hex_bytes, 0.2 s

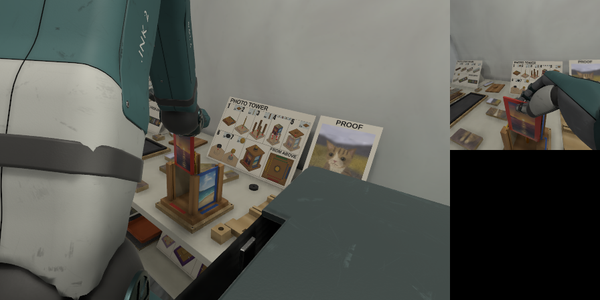R -99 258 723, -45 67 59, 69 -17 71, 0, tips 15 39 125, 21 54 125, 5 52 125. Base. Camera 535, 2 39 92, 100 -5 0

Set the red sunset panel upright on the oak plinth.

81E7ED82482A7C17DEFFF800800800800800800800800800800800800
